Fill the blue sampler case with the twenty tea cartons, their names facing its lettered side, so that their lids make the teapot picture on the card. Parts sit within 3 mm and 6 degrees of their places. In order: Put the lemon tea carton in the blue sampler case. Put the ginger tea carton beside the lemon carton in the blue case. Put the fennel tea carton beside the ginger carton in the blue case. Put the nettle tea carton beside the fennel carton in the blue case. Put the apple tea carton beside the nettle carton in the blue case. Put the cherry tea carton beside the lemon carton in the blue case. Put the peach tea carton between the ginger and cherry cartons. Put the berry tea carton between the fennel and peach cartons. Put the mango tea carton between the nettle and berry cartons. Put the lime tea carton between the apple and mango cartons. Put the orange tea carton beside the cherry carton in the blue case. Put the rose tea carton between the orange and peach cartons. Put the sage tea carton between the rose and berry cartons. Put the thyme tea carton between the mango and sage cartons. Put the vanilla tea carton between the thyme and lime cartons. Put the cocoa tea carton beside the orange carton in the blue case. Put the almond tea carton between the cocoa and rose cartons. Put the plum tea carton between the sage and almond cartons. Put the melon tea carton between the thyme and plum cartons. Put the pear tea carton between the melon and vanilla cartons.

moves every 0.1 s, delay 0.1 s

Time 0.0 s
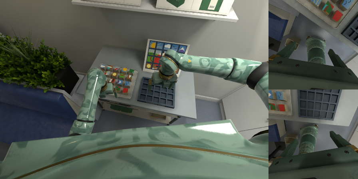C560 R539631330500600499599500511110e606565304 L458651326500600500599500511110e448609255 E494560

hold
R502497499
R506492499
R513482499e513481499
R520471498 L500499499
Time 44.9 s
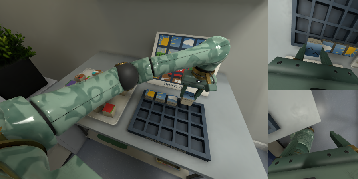C545 R595595246500600499587500451110e630544184 L564591332500600500406500534045e494553321 E530545

L500515501
L500515500
L500514500
L500512499
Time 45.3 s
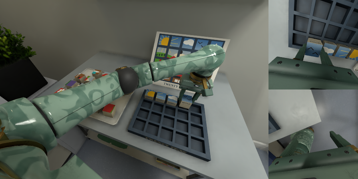C545 R595595246500600499587500451110e630544184 L564598333500600500406500534045e494556320 E530545

L499511499
L500509500
L500508500
L500506499500500500510
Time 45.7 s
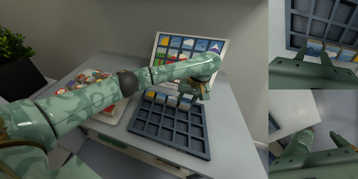C545 R595595246500600499587500451110e630544184 L564602332500600500406500534045e494559319 E530545

L500503499500500500504
L499501500
hold
hold
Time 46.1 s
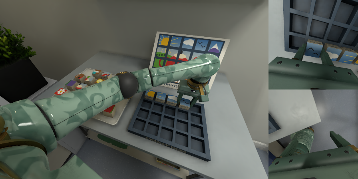C545 R595595246500600499587500451110e630544184 L564603332500600500406500534049e494560319 E530545

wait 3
L500491500
L500481500
L497473500
L492470500500500500513
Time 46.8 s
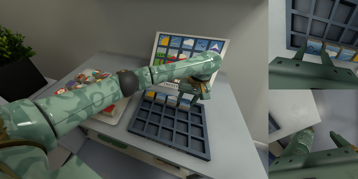C545 R595595246500600499587500451110e630544184 L564598332500600500406500534049e494556321 E530545

L479476503
L464485505
L449494508e451505525
L439498509e442507524
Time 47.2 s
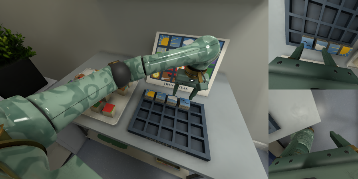C545 R595595246500600499587500451110e630544184 L553589334500600501406500534062e479554329 E530545

L435500509e437504520
L434500509e436501514
L434500509e436501507
L434500509
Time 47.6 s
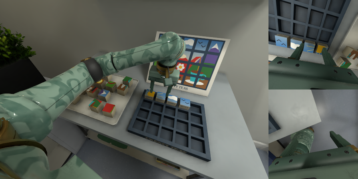C545 R595594246500600499587500451110e630544183 L528589337501600501406500534062e458555335 E530545

L433501509
L433501509
L434501509
L434503509
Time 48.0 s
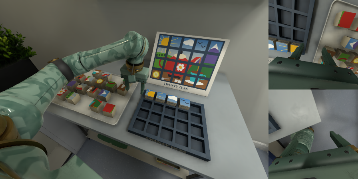C545 R595595246500600499587500451110e630544183 L496589342501600501406500534062e423555331 E530545

L435505509499501500500e443500474
L438507509
L450508507500500501500
L464507505
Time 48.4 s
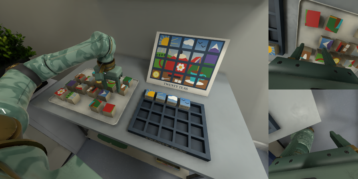C545 R595595246500600499587500451110e630544183 L472591345501600500406501534062e405554322 E530545

L480505503
L492503501
hold
hold
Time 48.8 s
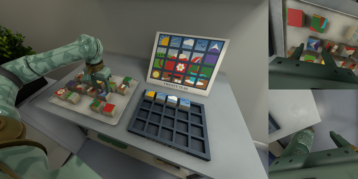C545 R595595246500600499587500451110e630544184 L461594347500600500406500534062e397552316 E530545

hold
L500504500
L500510500
L500517500
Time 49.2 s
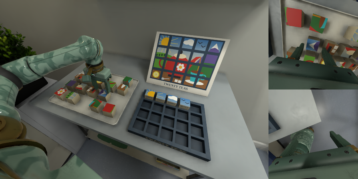C545 R595595246500600499587500451110e630544184 L462596347500600500406500534062e397553316 E530545

L499521500
L499518499500499500500
L500511499500499500478
hold
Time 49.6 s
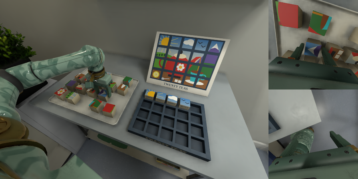C545 R595595246500600499587500451110e630544184 L461604347500600500406500533057e397556315 E530545

hold
L499499500
hold
hold
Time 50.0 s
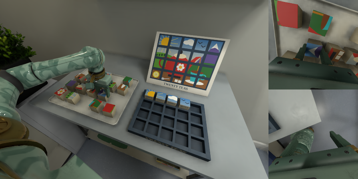C545 R595595246500600499587500451110e630544184 L461604347500600500406500533045e397556315 E530545

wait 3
L500492500
L501483500
L503474499500499500500
L508469498500497500500
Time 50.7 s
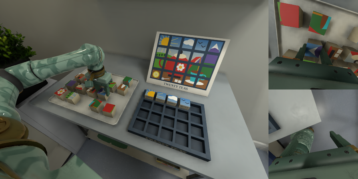C545 R595595246500600499587500451110e630544184 L462599347500600500406500533045e397553316 E530545

L522469496500492500500
L538475493500486500500
L552485490500480500500
L561493489500476500500
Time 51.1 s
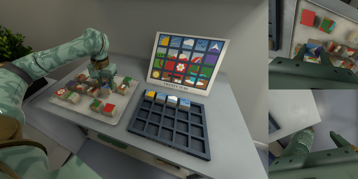C545 R595595246500600499587500451110e630544184 L471588345500600500402500521045e405552323 E530545

L564498488500475500500
L565499488500475499500
L566499488500474499500
L566500487500474499500e562495509
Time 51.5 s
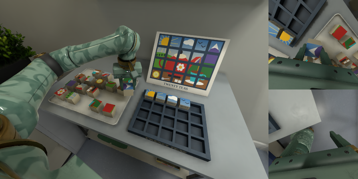C545 R595595246500600499587500451110e630544184 L499586341499600500401499484045e429550334 E530545

L565500487500475499500e562496504
L565500488501475499500e562494498
L566500488501474499500e562494492
L566500487500474498500e562492487
